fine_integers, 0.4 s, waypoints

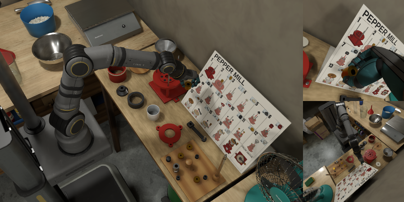R 557 -86 180, 3 7 -100, 93 -36 1, 22, tips 13 21 104, 18 55 105, 4 56 106. Base. Camera -2 -683 1183, 31 49 -81, 84 -54 0
55747,-8593,17985,-25559,-17608,-1023,2150,1259,2134,10440,1764,5485,10509,362,5603,10554,0,0,0

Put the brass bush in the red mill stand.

55995,1759,21805,-24736,-18928,-596,710,1333,3703,10034,1719,4583,10248,398,4995,10355,0,6,0
